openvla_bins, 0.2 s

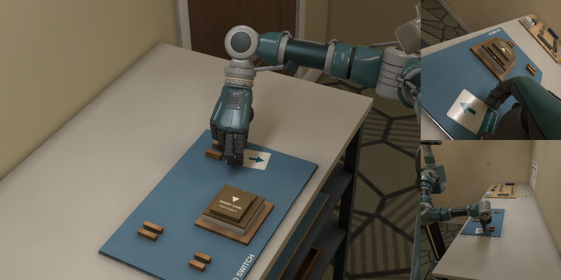R 62 23 1367, 5 77 64, -28 62 -73, 42, tips 15 19 124, 23 75 125, 6 76 125, -10 40 65, -22 39 58. Camera 920, -6 -77 -64

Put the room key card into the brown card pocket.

129 128 129 128 129 130 121 128 128 128 128 128 128 128 128 128 128 128 129 128 128 128
